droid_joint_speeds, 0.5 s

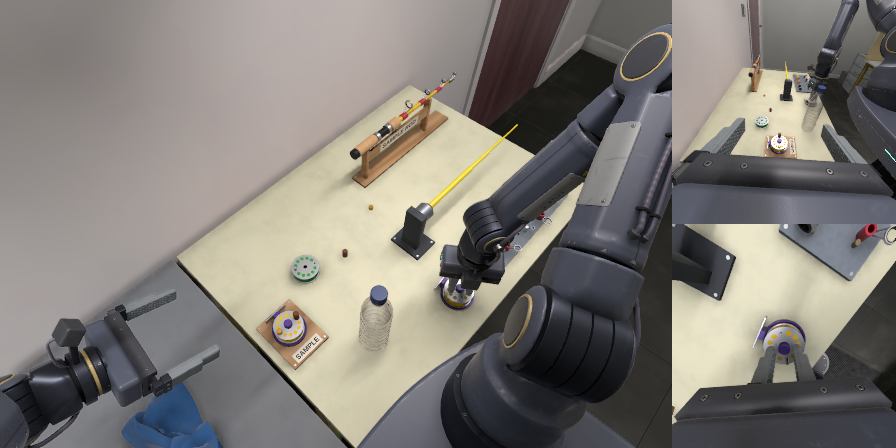R joints 68 40 24 134 74 -29 110, 234 -358 46, 0 0 -100, -84 -55 0, 25. L joints 7 41 -8 99 54 74 42, 457 86 277, -8 -93 -35, -100 8 2, 110. Torso joints 540. Base. Camera 122 108 882, 41 -40 -82, -73 -69 -2

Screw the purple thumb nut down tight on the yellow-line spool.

[-0.31, -0.07, -0.39, -0.01, -0.07, 0.25, -1.89, 0.77, 0.00, 0.01, 0.00, 0.00, 0.00, 0.00, -0.01, 0.00, 0.004, 0.000, 0.000, 0.000]
